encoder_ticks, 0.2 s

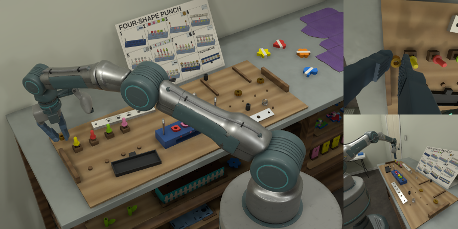R joints -26 63 44 -5 78 -128, 697 303 81, -4 -12 -99, -41 -90 13, 16. Torso joints 191. Base. Camera -482 761 1174, 60 -47 -65, -64 -77 -4
1750,2769,2546,1987,2936,593,16,191,0,0,2048

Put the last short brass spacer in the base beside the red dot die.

1771,2660,2705,1984,2889,577,0,191,0,0,2048
